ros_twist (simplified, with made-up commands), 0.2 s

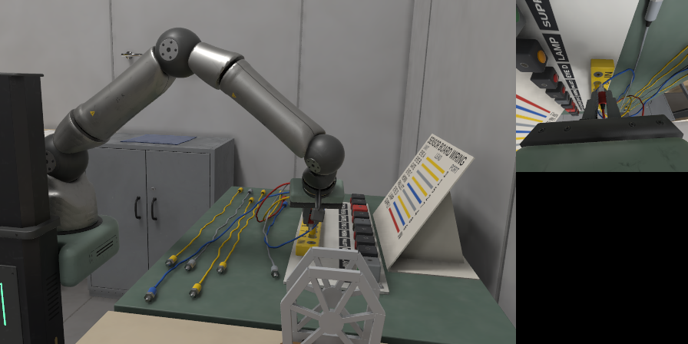R 98 -579 101, 63 11 -77, -16 99 0, 14. Base. Camera -896 -620 413, 97 16 -21, 17 -98 3

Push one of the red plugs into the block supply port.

twist: {linear: {x: 0.035, y: -0.017, z: -0.057}, angular: {x: 0.04, y: -0.05, z: -0.02}}
gripper: {position: 0.000}
cmd_vel: {linear: {x: 0.000, y: 0.000}, angular: {z: 0.00}}
